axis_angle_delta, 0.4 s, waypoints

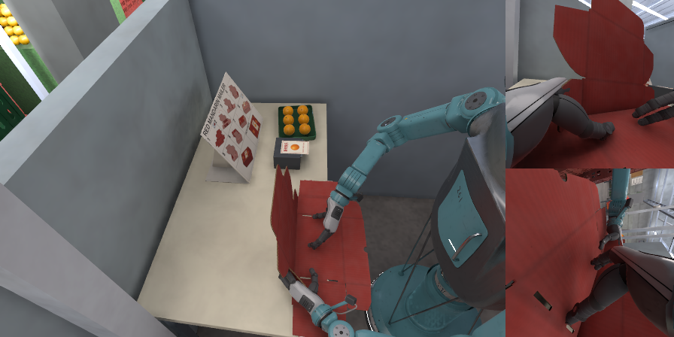R 505 -49 14, 61 0 -79, 3 100 2, 96, tips 15 -12 123, 21 108 123, 4 106 125. L 550 105 13, 14 -86 -48, -92 6 -38, 62, tips 32 -12 123, 21 -88 125, 4 -89 125. Base. Camera 543 503 952, 18 -65 -74, -98 -16 -10

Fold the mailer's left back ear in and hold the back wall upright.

right position: -0.2 -0.2 -1.6; rotation: -0.56 0.83 -0.05 1.8; thumb: 1.1 0.3 0.0; index: 1.0 0.5 -0.3; middle: 0.0 0.0 0.0
left position: -0.2 -0.5 -1.4; rotation: 0.47 -0.88 0.04 2.7; gripper: 8.2; thumb: -3.9 2.0 -0.5; index: 0.1 0.1 0.0; middle: 0.0 0.0 0.0
base: 0.0 0.0 0.0
